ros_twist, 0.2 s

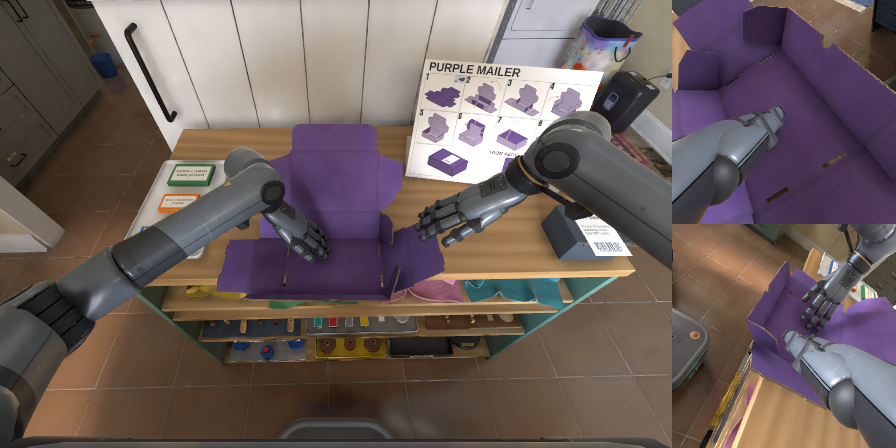R 452 -266 992, -5 -24 -97, 16 96 -24, 28, tips 58 103 74, 33 143 96, 6 153 101, -22 144 97. L 500 122 870, -9 34 -94, -3 94 35, 28, tips 58 -103 74, 33 -143 96, 6 -152 102, -22 -144 97. Base. Head 0 53. Camera 121 -2 1465, 61 0 -79, 0 -100 0

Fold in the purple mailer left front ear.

right_twist: {linear: {x: 0.025, y: 0.230, z: -0.003}, angular: {x: -0.54, y: 0.08, z: -0.05}}
right_gripper: {position: 0.029}
right_thumb: {thumb_x: 0.000, thumb_y: 0.000, thumb_z: 0.000}
right_index: {index_x: 0.000, index_y: 0.000, index_z: 0.000}
right_middle: {middle_x: 0.000, middle_y: 0.000, middle_z: 0.000}
right_ring: {ring_x: 0.000, ring_y: 0.000, ring_z: 0.000}
left_twist: {linear: {x: 0.000, y: 0.000, z: 0.000}, angular: {x: 0.00, y: 0.00, z: 0.00}}
left_gripper: {position: 0.014}
left_thumb: {thumb_x: 0.000, thumb_y: 0.000, thumb_z: 0.000}
left_index: {index_x: 0.000, index_y: 0.000, index_z: 0.000}
left_middle: {middle_x: 0.000, middle_y: 0.000, middle_z: 0.000}
left_ring: {ring_x: 0.000, ring_y: 0.000, ring_z: 0.000}
cmd_vel: {linear: {x: 0.000, y: 0.000}, angular: {z: 0.00}}
head: {pan: 0.00, tilt: 0.00}
